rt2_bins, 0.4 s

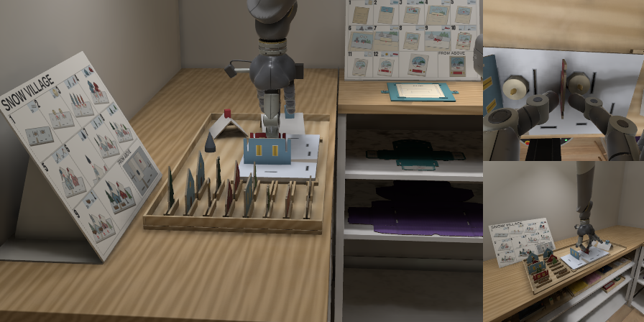R 573 -101 66, 0 -8 -100, -6 -100 8, 12, tips 0 -18 175, 30 124 157, 0 17 178, -30 123 158. Base. Camera 524 1552 531, 7 -95 -31, -100 -7 -2

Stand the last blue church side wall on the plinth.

0 129 140 156 129 129 104 234 128 128 128 128 128 128 128 128 128 128 128 128 128 128 128
